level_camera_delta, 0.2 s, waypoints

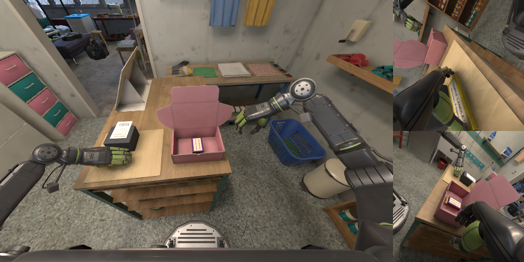R 208 405 362, -9 100 1, -99 -9 7, 35, tips 15 21 124, 21 72 125, 4 72 125, -12 73 121, -27 75 109. L -386 551 299, -3 91 41, -100 0 -9, 96, tips 15 31 110, 21 -126 110, 4 -127 111, -12 -127 107, -30 -123 86. Base. Head 0 48. Camera 564, 0 74 67, 100 0 0

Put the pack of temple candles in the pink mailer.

R500500500500500500499t500500500i500501500m500500500r500500500l500500500 L500503500t500501499i500499500m500500500r500500500l500500500 B500500500
